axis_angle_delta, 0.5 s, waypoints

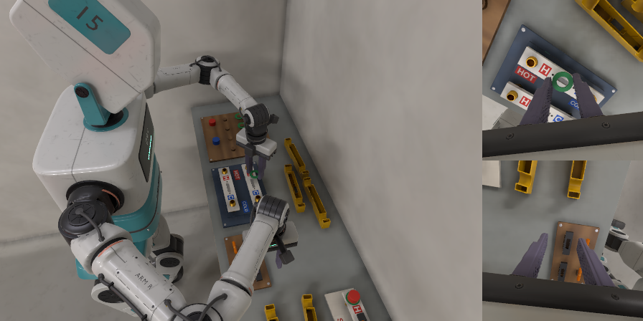R 428 -217 108, 0 0 -100, -99 -12 0, 53. L 442 145 82, 0 1 -100, 75 -66 -1, 37. Base. Camera 325 -643 991, 6 68 -73, 99 -10 -2

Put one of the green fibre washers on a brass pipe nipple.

right position: 0.0 0.0 0.0; rotation: 0.98 -0.06 -0.21 0.1
left position: -0.1 -8.1 -1.5; rotation: -0.67 -0.74 0.02 0.5; gripper: 0.0
